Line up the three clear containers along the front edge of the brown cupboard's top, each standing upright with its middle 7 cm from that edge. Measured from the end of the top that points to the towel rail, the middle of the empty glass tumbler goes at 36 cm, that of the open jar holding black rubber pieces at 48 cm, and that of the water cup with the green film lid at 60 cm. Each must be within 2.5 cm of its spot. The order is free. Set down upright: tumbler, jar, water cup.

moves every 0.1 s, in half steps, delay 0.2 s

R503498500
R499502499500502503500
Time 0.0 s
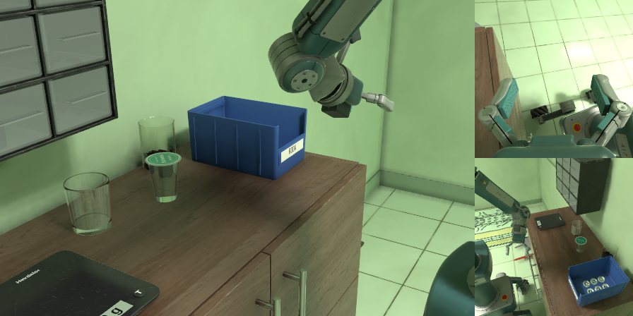C521 R556566471569551552569478430070

R496508496500504508500
R492518491498508516500
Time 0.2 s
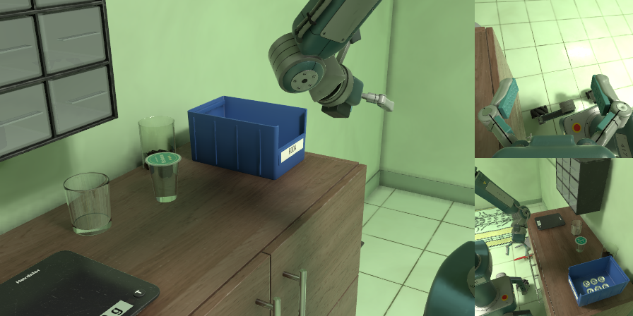C521 R556566471569551552568478430070

R488530487498514524500
R476542484499520531500
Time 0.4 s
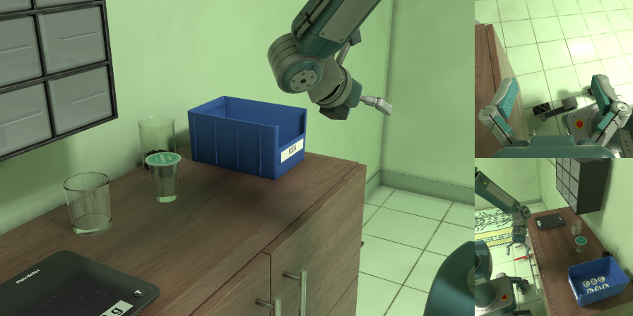C521 R555568470568554550568481429070

R468550478499528540500
R460554475497532544500
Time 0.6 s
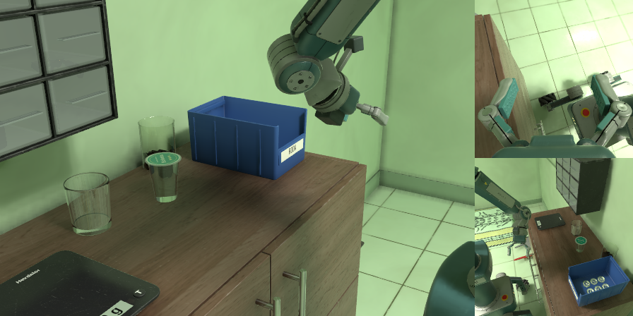C521 R553572468565561546565487425070

R454552474497536547500
R447550476497538547500
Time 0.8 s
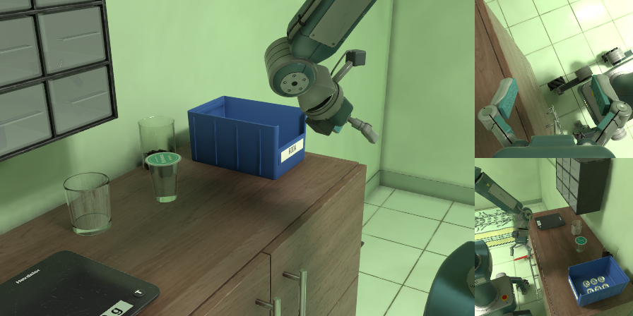C521 R549578466559571538557496418070

R446546477499538545500
R443540480499540545500
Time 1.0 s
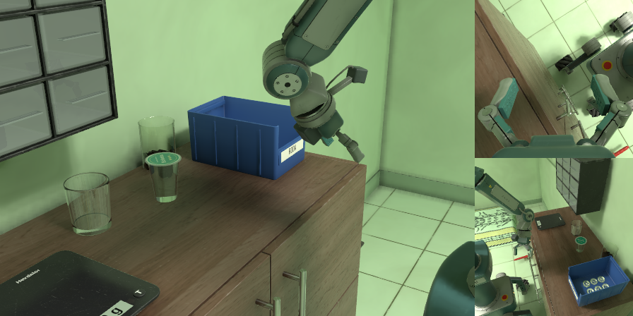C521 R544584463551581530545505411070

R438536484499542545500
R435532489500542544500
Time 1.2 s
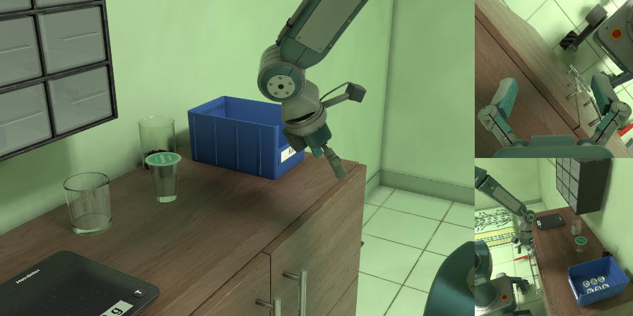C521 R538590460541588523530511405070

R434528494500542544500
R429522501500540544500
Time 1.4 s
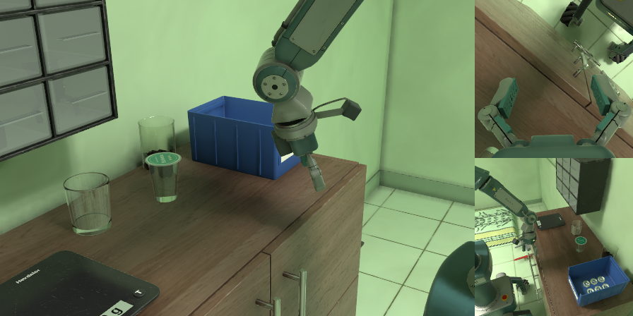C521 R530594459529594517512514402070

R428520508500540544500
R427516513501540545500
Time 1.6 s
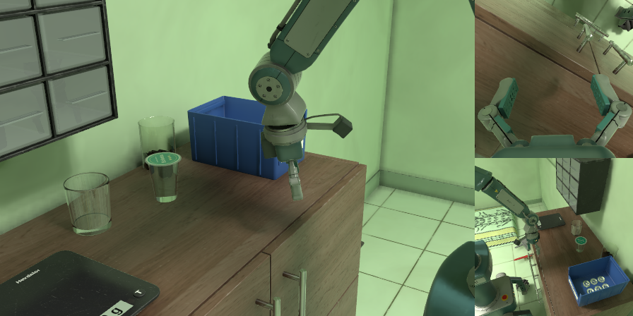C521 R523597458516598514494515401070

R426510520504540545500
R421504530506538547500
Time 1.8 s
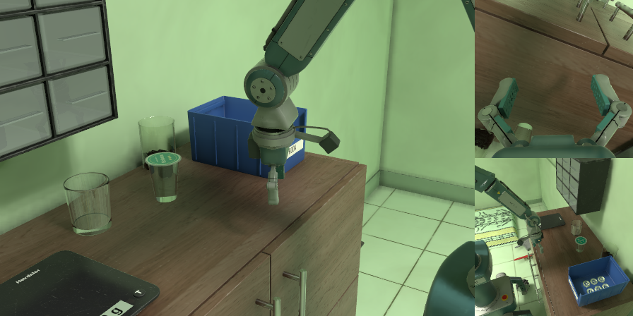C521 R514599459502599513476513404070

R419502540507534548500
R418494553514528550500
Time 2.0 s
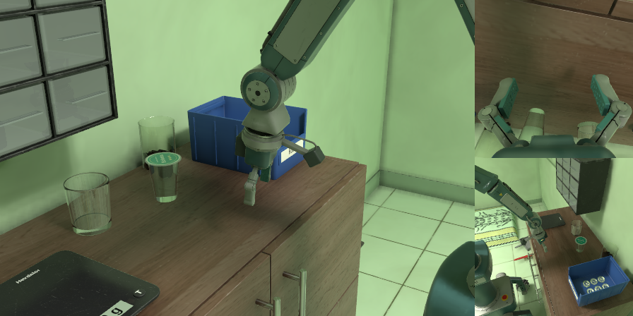C521 R506601462488598515460509409070

R416486562521520552500
R417478567527512552500
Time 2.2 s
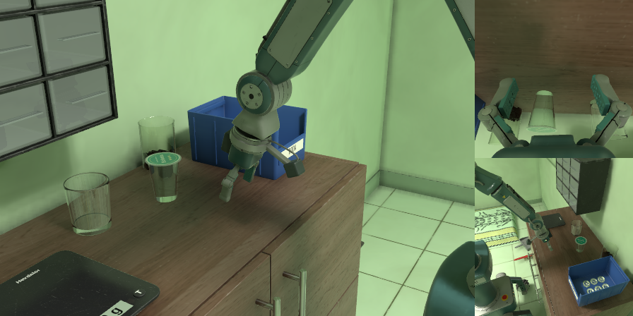C521 R497601467473594521448504415070

R423472564531506548500
R436468555531502542500
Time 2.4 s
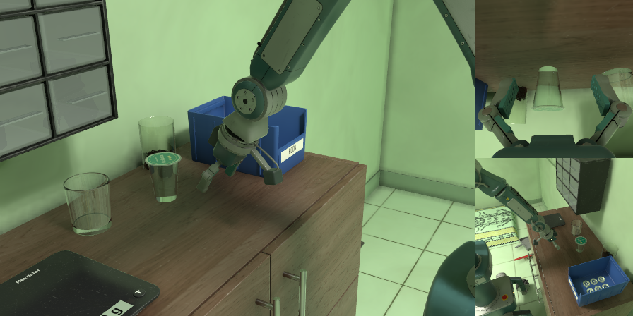C521 R487600474458585531442501419070

R453470544527500535500
R468474530519498526500
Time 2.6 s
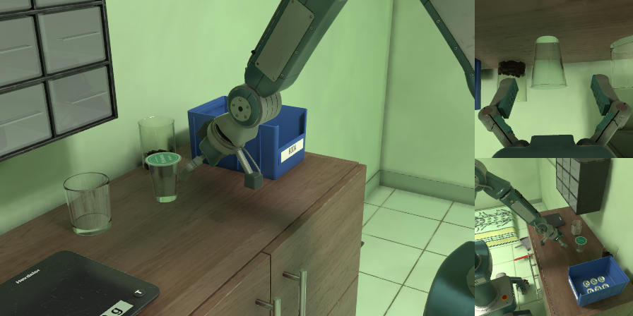C521 R479597481445573541440500420070

R481482518512500516500
R491490508508500509500
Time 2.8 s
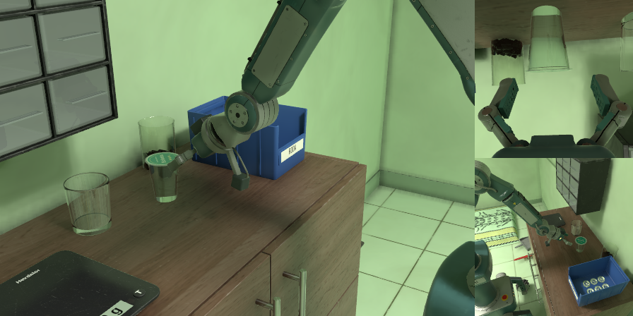C521 R474594485437562547440500420070

R497494503
hold
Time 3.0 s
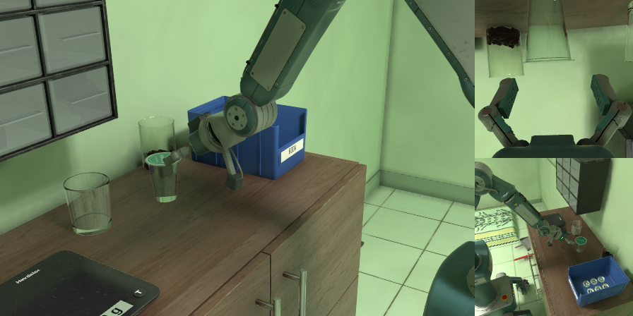C521 R472593487434557549440500420070

hold
hold
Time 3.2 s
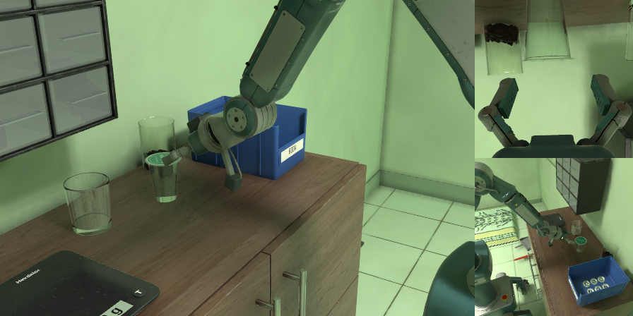C521 R472593487434556550440500420070

hold
hold
R503494500
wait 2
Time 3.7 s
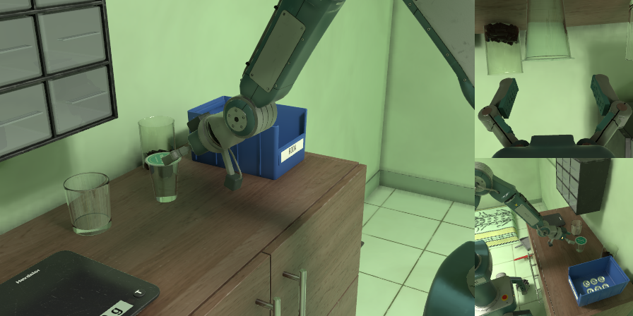C521 R472593487434556550440500420070

hold
R498508504
R494520511
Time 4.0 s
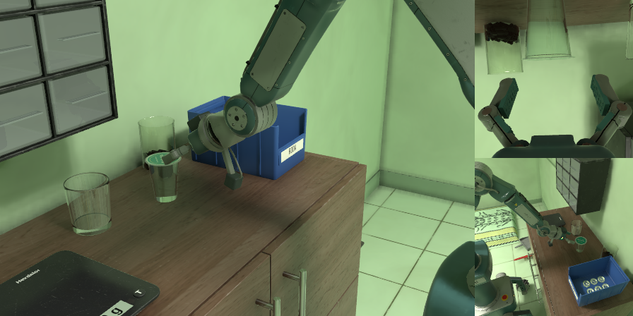C521 R472592487434556550440500420070

R485532522500502500500
R478542529
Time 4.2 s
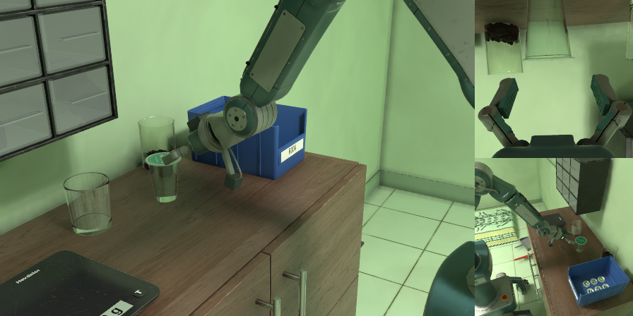C521 R472593487434556550440500420070

R474538530
R474526527
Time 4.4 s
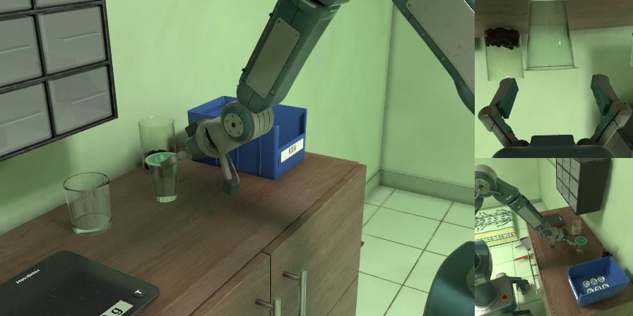C521 R470597490434556550440500420070

R477516522
R483510514
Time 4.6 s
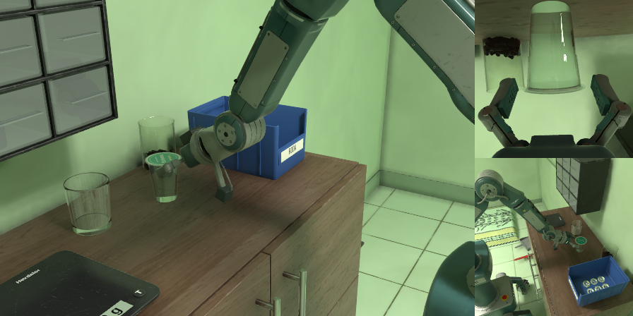C521 R467602493434556550440500420070

R493502507
hold
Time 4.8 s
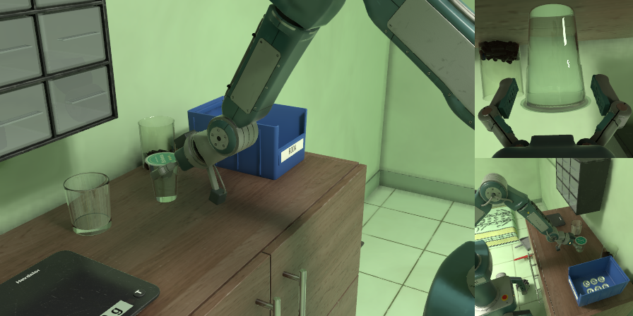C521 R464604496434556550440500420070

hold
hold
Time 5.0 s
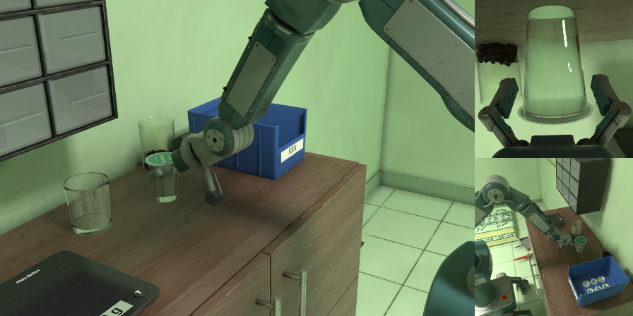C521 R463605497434556550440500420070

R500496500500502500486
hold
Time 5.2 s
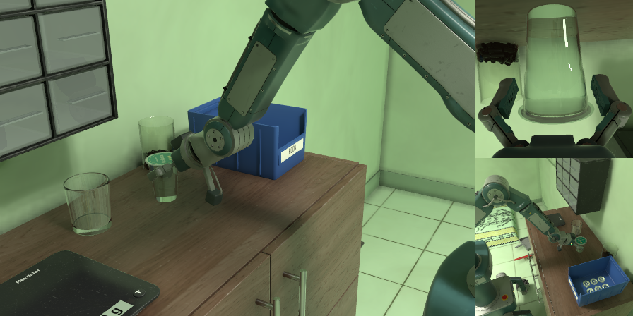C521 R463605497434556550440500420070

hold
hold
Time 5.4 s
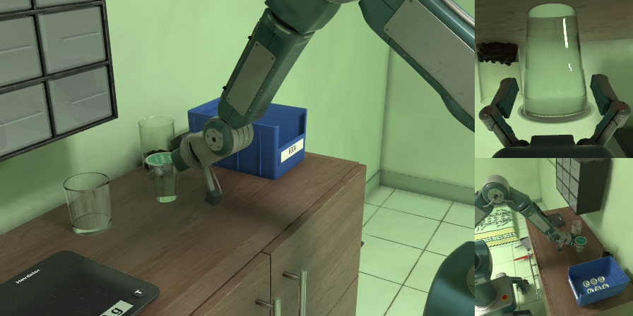C521 R462605497435556551439500421066

hold
hold
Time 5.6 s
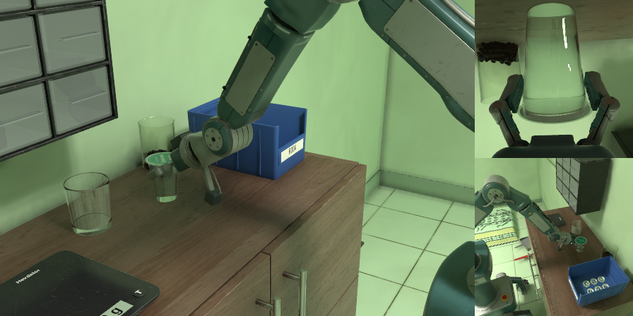C521 R462605497435556551439500421058

R504492499
R507484496
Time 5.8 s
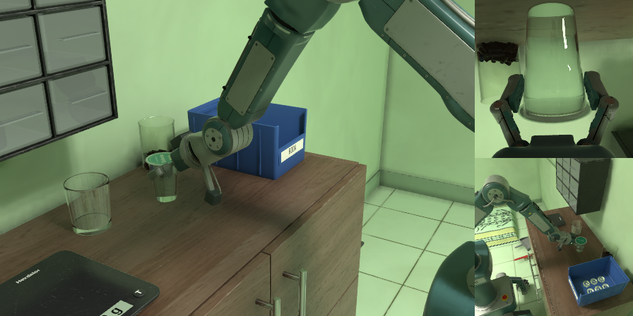C521 R463605497435556551439500421057

R514474495
R520472495
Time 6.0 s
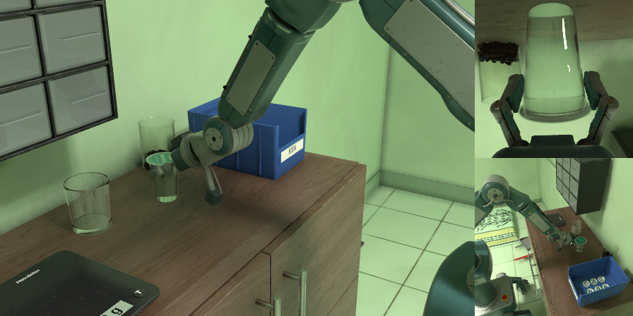C521 R463604496435556551439500421057

R520476495
R516484496
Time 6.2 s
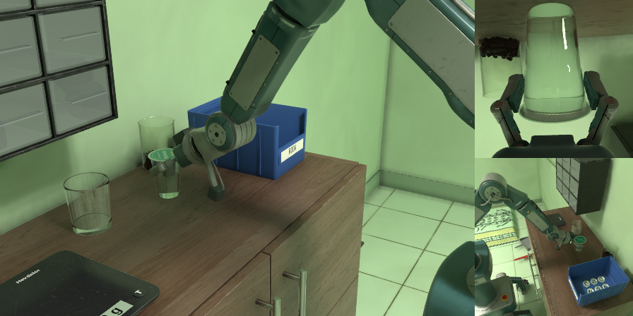C521 R465602496435556551439500421057

hold
hold
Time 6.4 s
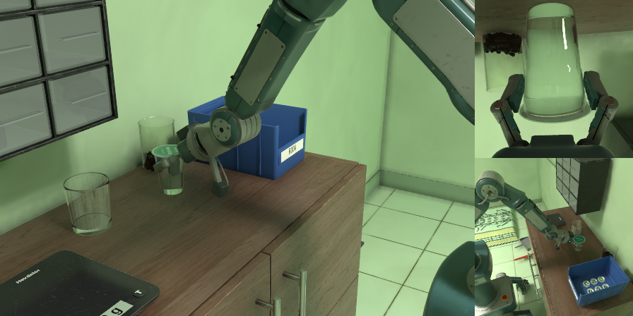C521 R466600495435556551439500421057

R503496500
hold
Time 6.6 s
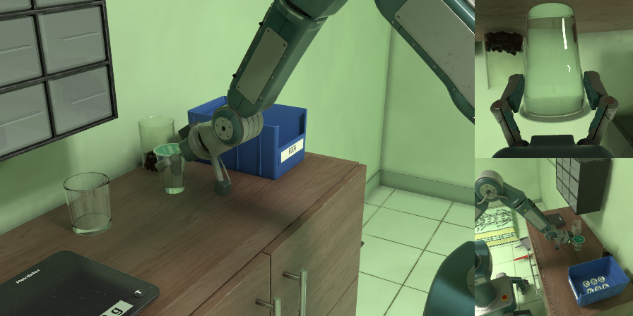C521 R467599495435556551439500421057

R504494499
R513490496501502501500
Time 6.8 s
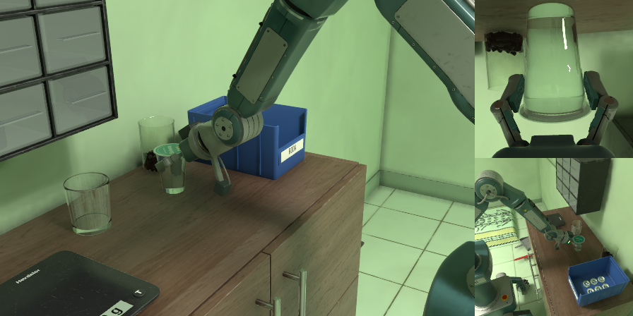C521 R467599495435556551439500421057

R527486494501504501500
R551486490500506500500
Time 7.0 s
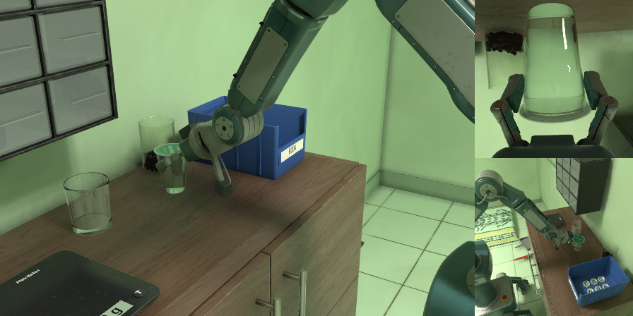C521 R468599495435556551439500421057

R575486487499506501500
R592490485499508501500
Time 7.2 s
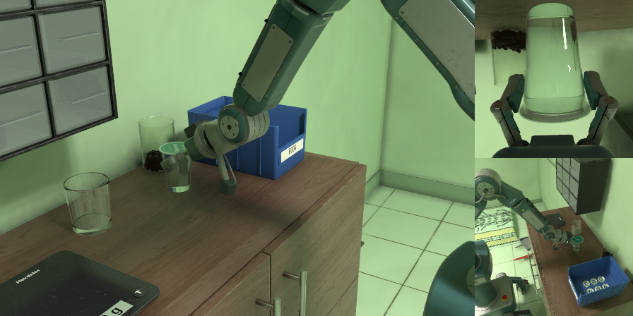C521 R471598494435556552437500422057

R600496483500510500500
R602502484500512500500
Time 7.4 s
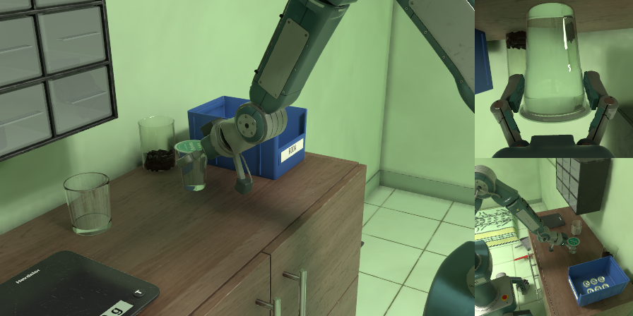C521 R480597493437556554435500424057

R604506485500512500500
R598510485500512500500
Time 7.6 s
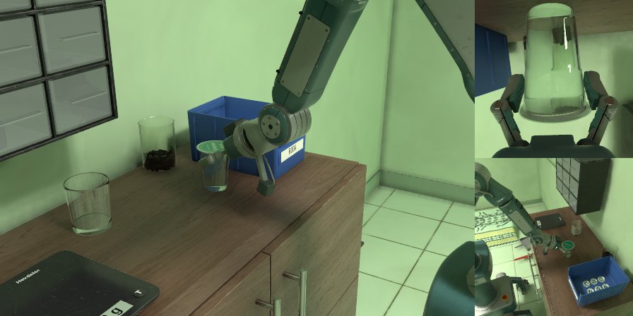C521 R491597491439556556432500426057

R588512486500512500500
R564522489500510500500
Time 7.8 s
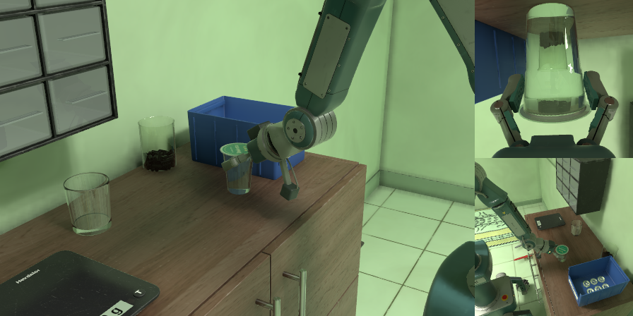C521 R502598489441556559429500430057

R540528493501506499500
R520526498
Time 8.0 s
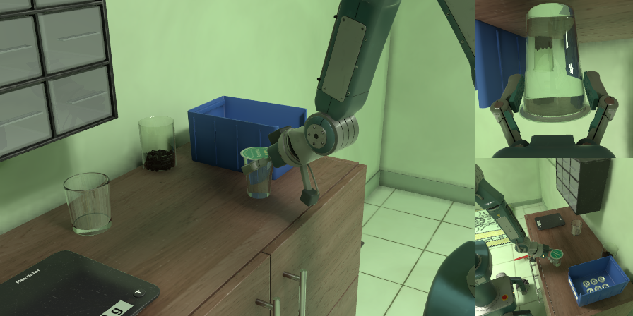C521 R511600487444556561426499433057

R508518500500502500513
R503508500
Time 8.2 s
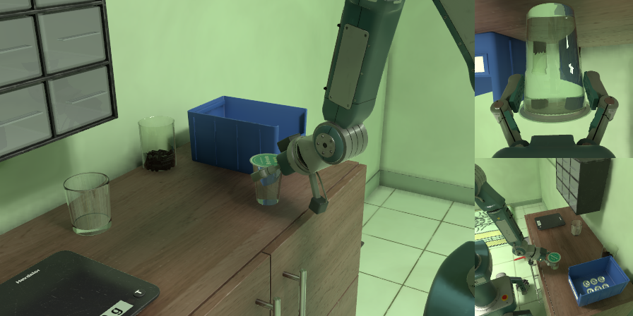C521 R514603487445556562425500434057

hold
hold
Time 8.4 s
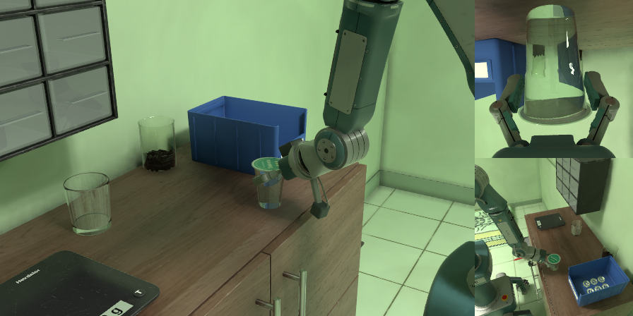C521 R515605487445556563425500434062

hold
hold
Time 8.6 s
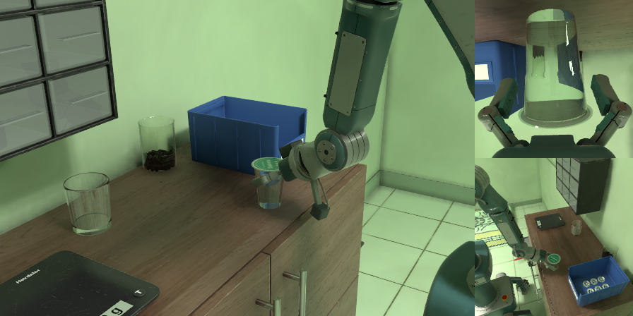C521 R515606487445556563425500434070

R504484496
R509470489
